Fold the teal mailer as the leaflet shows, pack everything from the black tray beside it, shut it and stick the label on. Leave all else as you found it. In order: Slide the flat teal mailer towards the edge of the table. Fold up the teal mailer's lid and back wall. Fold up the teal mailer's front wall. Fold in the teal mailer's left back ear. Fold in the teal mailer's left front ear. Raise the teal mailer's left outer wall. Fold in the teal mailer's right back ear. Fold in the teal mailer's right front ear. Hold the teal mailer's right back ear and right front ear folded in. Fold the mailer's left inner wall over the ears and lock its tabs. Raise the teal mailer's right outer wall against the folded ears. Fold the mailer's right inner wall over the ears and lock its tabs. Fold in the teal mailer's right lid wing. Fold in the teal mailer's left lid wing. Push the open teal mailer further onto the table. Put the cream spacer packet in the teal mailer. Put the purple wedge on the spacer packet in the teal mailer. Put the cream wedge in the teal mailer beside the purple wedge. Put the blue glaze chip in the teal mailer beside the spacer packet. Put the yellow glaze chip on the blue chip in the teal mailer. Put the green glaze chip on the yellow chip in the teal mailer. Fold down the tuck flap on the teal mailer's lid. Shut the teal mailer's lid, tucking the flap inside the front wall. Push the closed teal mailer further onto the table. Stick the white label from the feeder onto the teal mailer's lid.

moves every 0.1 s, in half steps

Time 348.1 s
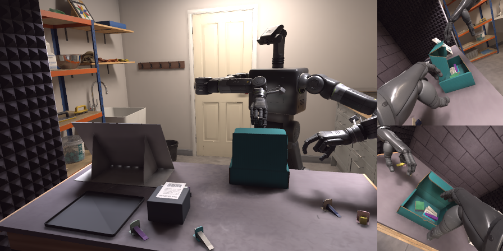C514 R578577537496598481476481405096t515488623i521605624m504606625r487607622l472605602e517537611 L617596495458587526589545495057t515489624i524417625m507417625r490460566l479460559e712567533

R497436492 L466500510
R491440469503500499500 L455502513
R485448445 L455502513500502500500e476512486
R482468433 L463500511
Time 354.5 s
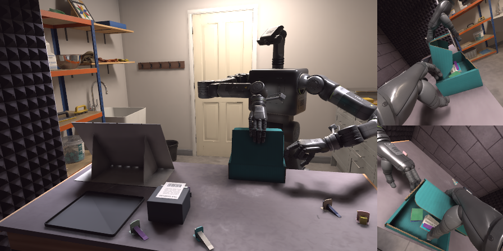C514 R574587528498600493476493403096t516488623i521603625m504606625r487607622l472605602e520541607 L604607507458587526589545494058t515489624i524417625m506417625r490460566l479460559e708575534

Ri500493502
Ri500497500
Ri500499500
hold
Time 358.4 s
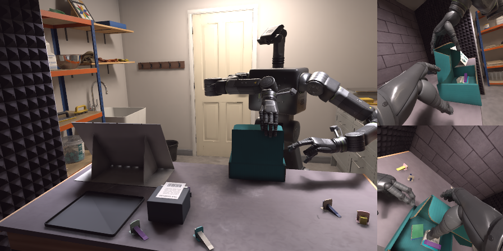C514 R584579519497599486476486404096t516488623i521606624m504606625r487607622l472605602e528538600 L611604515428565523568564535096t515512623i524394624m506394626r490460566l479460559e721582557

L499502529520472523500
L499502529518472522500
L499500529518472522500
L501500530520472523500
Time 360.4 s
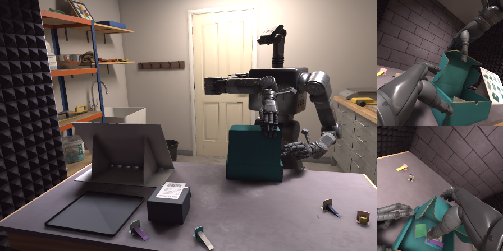C514 R584579519497599486476486404096t516488623i521606624m504606625r487607622l472605602e529536600 L600606529403522491506560580096t515513623i524394624m506394626r490460566l479460559e697607611

L497500501
hold
Lt501499500
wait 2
L496498500
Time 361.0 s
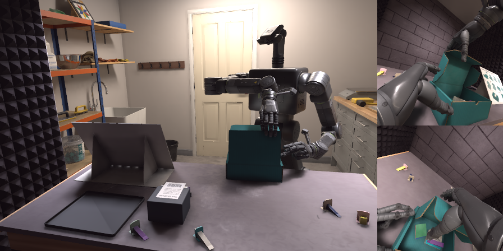C514 R584579519497599486476486404096t516488623i521606624m504606625r487607622l472605602e529536600 L600606529403522491506560580096t515513622i524394624m506394626r490460566l479460559e697607611

R496500498
hold
R497498501 Lt500498500
hold
Lt500497500
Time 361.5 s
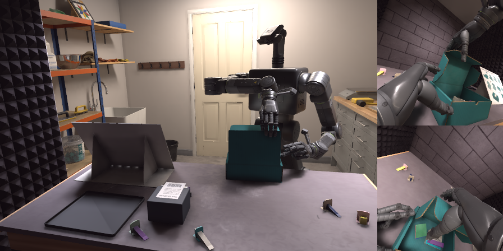C514 R583579519497599486476486404096t516488623i521606624m504606625r487607622l472605602e529536600 L600606529403522491506560580096t515512622i524394624m506394626r490460566l479460559e697608611

hold
Lt500496501
hold
hold
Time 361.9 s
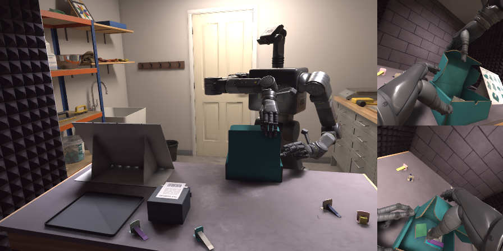C514 R583579519497599486476486404096t516488623i521606624m504606625r487607622l472605602e529536600 L600606529403522491506560580096t515510623i524394624m506394626r490460566l479460559e697608611

hold
hold
hold
hold
Lt501499500
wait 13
Lt500499500
hold
hold
hold
hold
hold
hold
hold
hold
hold
hold
Lt499499501
hold
Lt499499500
hold
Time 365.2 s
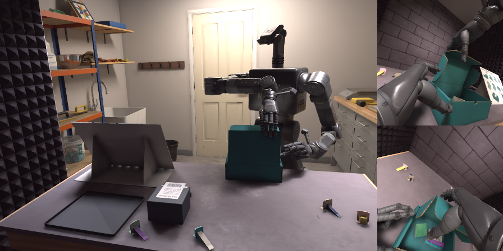C514 R583579519497599486476486404096t516488623i521606624m504606625r487607622l472605602e529536600 L600606529403522491506560580096t515508623i524394624m506394626r490460566l479460559e697608611

R497498505500498500500 L501502503507498499500t500499500
R494494513500492500500 L505504507517492497500
R494492521503490499500 L504504513520492496500t500501501
R498492526505494498500 L498500517511494496500t500504500
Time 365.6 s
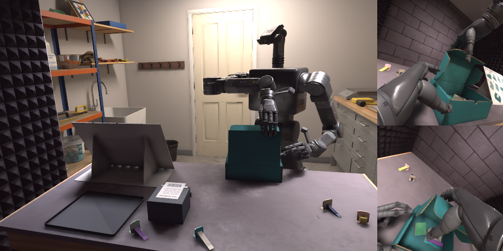C514 R583578520497599486479486403096t516488623i521606624m504606625r487607622l472605602e527536601 L600607530403524490504554584096t515508623i524394624m506394626r490460566l479460559e699606612

R501496525505498498500 L488498514
R504500520 L482496509
R501500516504500500500i500497501 L480496504t500501500
R500500513507500499500 L481496502
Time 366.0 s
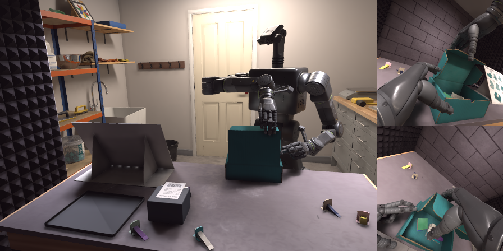C514 R584578525498599490481489402096t516488623i521606624m504606625r487607622l472605602e526536602 L598607532404525489504551586096t515512623i524394624m506394626r490460566l479460559e698606613

R499498511508500497500 L485498499
R500500509 L488498496
Ri500498501 L491500495
L494498495
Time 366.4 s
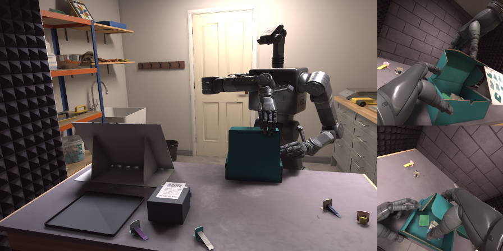C514 R584578527499600493481493402096t516488623i521605624m504606625r487607622l472605602e525536602 L596607531404525489504551586096t515512623i524394624m506394626r490460566l479460559e698607611

Ri500499500 L496498494
Ri501500500 L497498496
Ri500501499
hold
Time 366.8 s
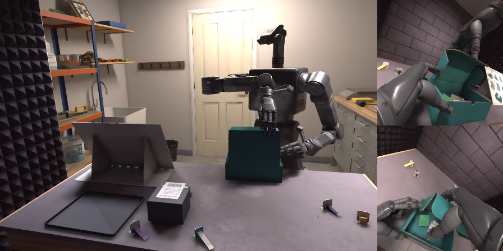C514 R584578526499600493481493402096t516488623i521605624m504606625r487607622l472605602e525536602 L596607530404525489504551586096t515512623i524394624m506394626r490460566l479460559e698607610

Ri500499500
Ri500497501
Ri500495502
Ri500494502
Ri500494502
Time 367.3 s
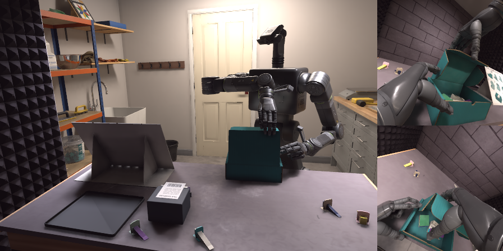C514 R584578527499600493481493402096t516488623i521604625m504606625r487607622l472605602e525536602 L596607530404525489504551586096t515512623i524394624m506394626r490460566l479460559e698607610

Ri500494502
hold
Ri500497500
Ri500500499
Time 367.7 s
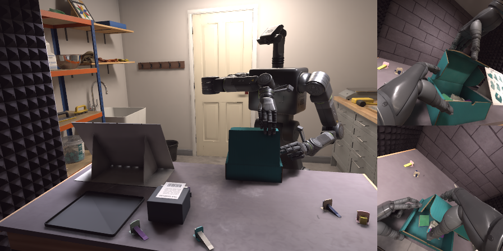C514 R584578527499600493481493402096t516488623i521599626m504606625r487607622l472605602e525536602 L596607530404525489504551586096t515512623i524394624m506394626r490460566l479460559e698607610

Ri499502499
hold
Ri499500500
Ri500498501
Ri500497501
Ri500496501
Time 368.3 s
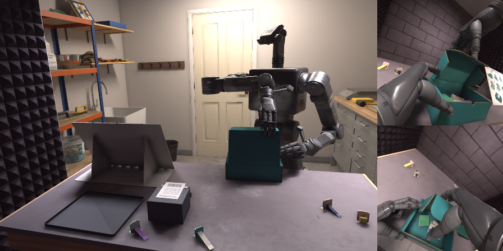C514 R584578527499600493481493402096t516488623i521601625m504606625r487607622l472605602e525536602 L596607530404525489504551586096t515512623i524394624m506394626r490460566l479460559e698607610

hold
hold
hold
Ri500498501
Ri500497501
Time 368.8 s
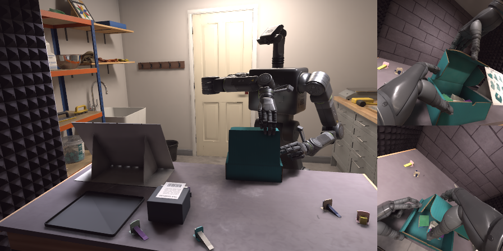C514 R584578527499600493481493402096t516488623i521599626m504606625r487607622l472605602e525536602 L596607530404525489504551586096t515512623i524394624m506394626r490460566l479460559e698607610

hold
hold
R500502509500502500500
R504506515
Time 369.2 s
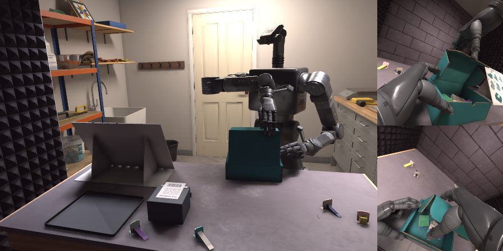C514 R584578527499600493480493402096t516488623i521598626m504606625r487607622l472605602e525536602 L596607530404525489504551586096t515512623i524394624m506394626r490460566l479460559e698607610

R504512522500502500500
R504514527i500499500
R504516527
R504516524
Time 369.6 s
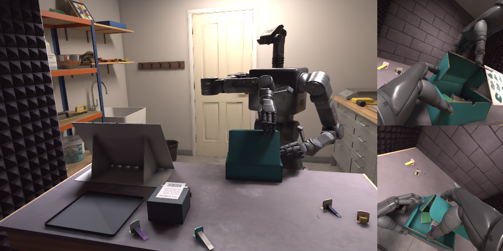C514 R585581531499600493480493402096t516488623i521599626m504606625r487607622l472605602e524537603 L596607530404525489504551586096t515512623i524394624m506394626r490460566l479460559e698607610

R503516521
R503516521
R502518519i500497501
R501518516
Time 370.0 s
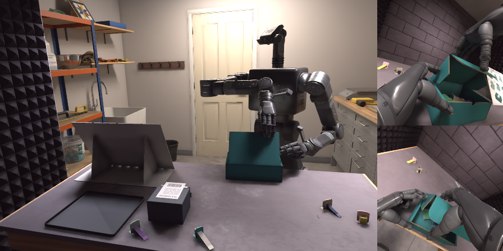C514 R586584535499600493480492402096t516488623i521600626m504606625r487607622l472605602e523539604 L596607530404525489504551586096t515512623i524394624m506394626r490460566l479460559e698607610

Ri500496501
Ri500497501
hold
Ri500498500
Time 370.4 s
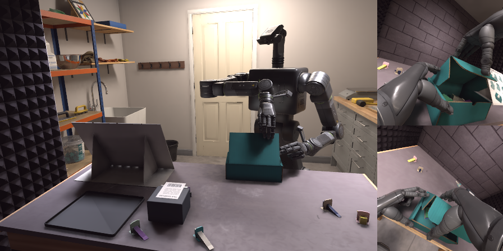C514 R586585536499600493480493402096t516488623i521600626m504606625r487607622l472605602e523540605 L596607530404525489504551586096t515512623i524394624m506394626r490460566l479460559e698607610

Ri500500499
Ri501501499
Ri500498501
Ri500496502
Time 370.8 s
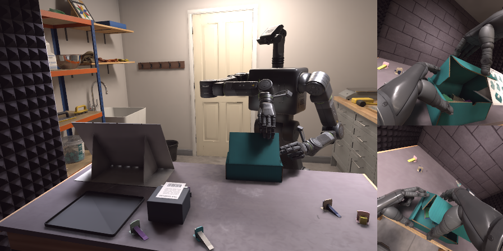C514 R586585536499600493480493402096t516488623i521602625m504606625r487607622l472605602e523540605 L596607530404525489504551586096t515512623i524394624m506394626r490460566l479460559e698607610

Ri500494502
Ri500497500
hold
Ri500499500
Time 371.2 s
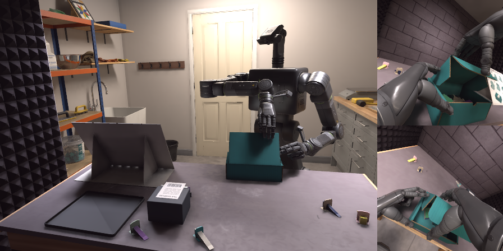C514 R586585536499600493480493402096t516488623i521600625m504606625r487607622l472605602e523540605 L596607530404525489504551586096t515512623i524394624m506394626r490460566l479460559e698607610

Ri500497501
Ri500496502
Ri500495501
hold
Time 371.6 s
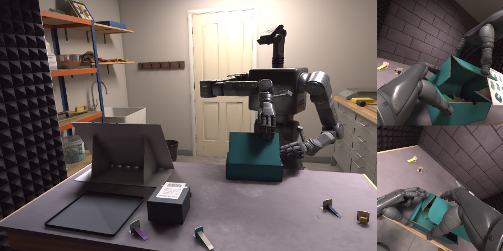C514 R586585536499600493480493402096t516488623i521599626m504606625r487607622l472605602e523540605 L596607530404525489504551586096t515512623i524394624m506394626r490460566l479460559e698607610

Ri500498500
Ri500497501
hold
hold
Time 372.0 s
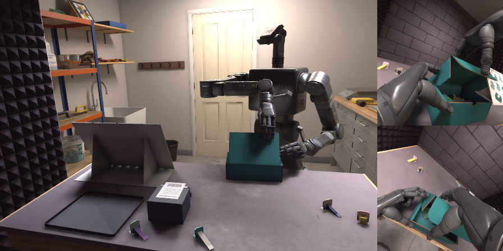C514 R586585536499600493480493402096t516488623i521599626m504606625r487607622l472605602e523540605 L596607530404525489504551586096t515512623i524394624m506394626r490460566l479460559e698607610

hold
Ri500498500
R497502505i500499500 L498498499502498501500
R495508511500498500500 L502498501500494504500t499499500
R493512514i499497501 L505498503501488507500t499499500
R494516517e495502506 L506500505501486507500
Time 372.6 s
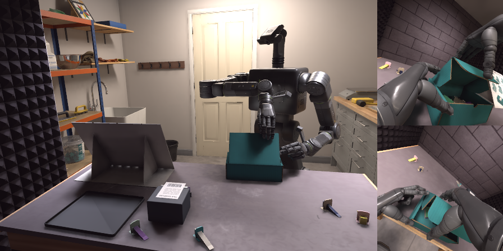C514 R586587537499600493480493402096t516488623i521601626m504606625r487607622l472605602e522541606 L596607530404523485499551586096t515513623i524394624m506394626r490460566l479460559e694608615

R497518514 L505500503501486507500e457500550
R497522505i499498500
R497528501500500500500i499499500
R498532499492500503500i500499500
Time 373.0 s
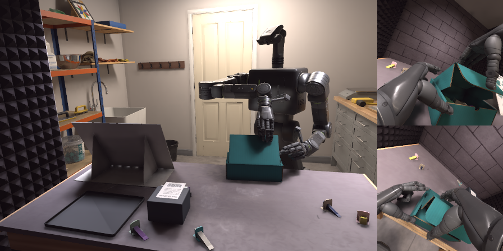C514 R586590539499600492481492402096t516488623i520600626m504606625r487607622l472605602e521543606 L597607530404520480492550586096t515512623i524394624m506394626r490460566l479460559e688608621

R499534497487500503500i500497501
R498530495
R496524489i500496501
R496518489500500500500i501497501
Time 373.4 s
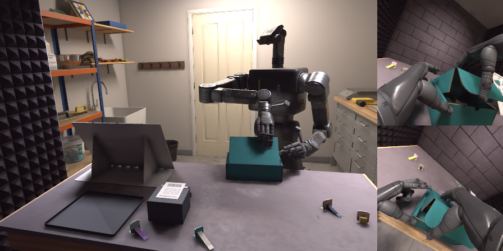C514 R585596538497599486481486403096t516488623i520600626m504606625r487607622l472605602e522547607 L597607530404520480492550586096t515513623i524394624m506394626r490460566l479460559e688608621

R497514492 L502498501498502499500
R498508495 L513494505498508495500
Ri500499500 L526490506496514489500
Ri500500499 L539482497496522482500
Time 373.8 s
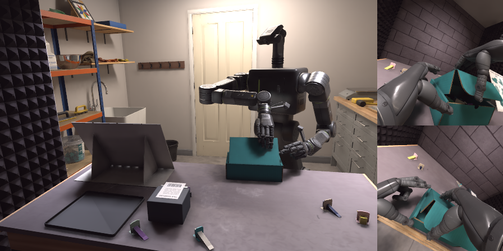C514 R585598536497599486481486403096t516488623i521600626m504606625r487607622l472605602e522548606 L600606531404523484498551586096t515512623i524394624m506394626r490460566l479460559e695606618

L542478488493530479500
L534480477492534476500
Ri500498501 L523484471492534476500
Ri500497501 L511488465493532474500
